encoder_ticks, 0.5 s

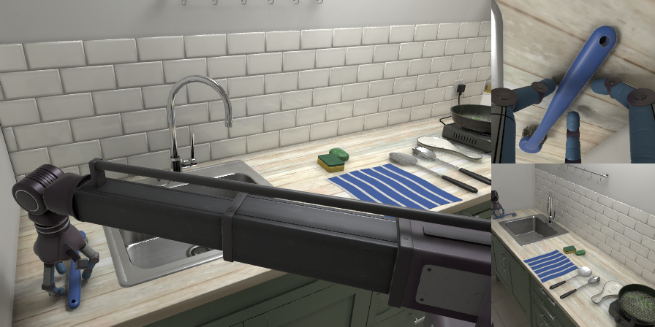R joints -90 211 244 -9 -83 -38, 92 925 920, 15 12 -98, -61 79 0, 49, tips 0 -33 147, 29 17 146, -28 16 147. Torso joints 681. Camera -398 361 1483, 87 28 -41, 31 -95 0
1028,211,244,1950,1104,1619,49,0,-33,147,29,17,146,-28,16,147,681

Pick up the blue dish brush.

1028,211,244,1946,1104,1620,31,0,-23,147,21,13,146,-19,11,147,681
